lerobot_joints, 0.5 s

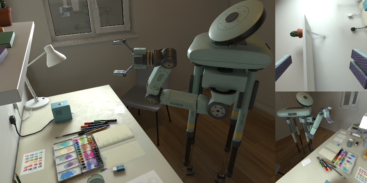R joints 96 85 -31 122 16 -106 -46, 455 -479 1229, 26 -97 0, 12 3 -99, 120. Torso joints 521. Camera 1213 -60 1495, -83 -34 -45, -36 93 -3
{"j1.pos": 95.7, "j2.pos": 85.3, "j3.pos": -31.4, "j4.pos": 121.8, "j5.pos": 15.6, "j6.pos": -106.0, "j7.pos": -46.1, "grip.pos": 100, "t1.pos": 520.5}

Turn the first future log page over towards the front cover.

{"j1.pos": 83.9, "j2.pos": 88.3, "j3.pos": -3.1, "j4.pos": 104.3, "j5.pos": -13.5, "j6.pos": -110.1, "j7.pos": -48.7, "grip.pos": 100, "t1.pos": 521.5}
